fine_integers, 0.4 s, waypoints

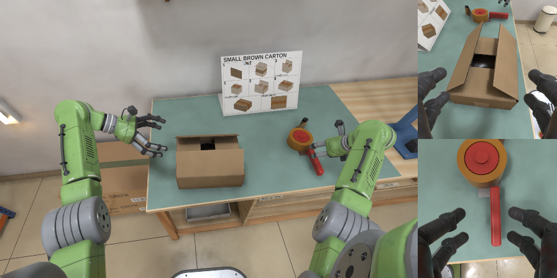R 534 -490 848, 41 0 -91, 0 -100 0, 54, tips 19 -35 146, 18 35 147, -18 35 147, -18 -35 146. L 553 131 971, 9 -81 -57, -99 -11 0, 104, tips 19 60 146, 18 -60 146, -18 -60 147, -18 60 147. Base. Head -4 52. Camera 108 -6 1516, 61 -4 -79, -7 -100 0
53435,-48959,84755,-30663,26,-6618,5401,1860,-3513,14646,1842,3487,14661,-1842,3494,14657,-1842,-3468,14644,55291,13083,97135,17473,-15653,9087,10444,1879,6005,14625,1842,-6039,14637,-1842,-6048,14681,-1842,6019,14655,0,0,0,-683,9054

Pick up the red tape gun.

52927,-50821,82836,-30729,12,-6815,5466,1861,-3501,14654,1842,3530,14665,-1842,3536,14661,-1842,-3508,14648,55317,13005,97108,17471,-15659,9087,10417,1880,6006,14623,1842,-6006,14642,-1842,-6111,14687,-1842,5992,14658,11,9,4,-680,9053
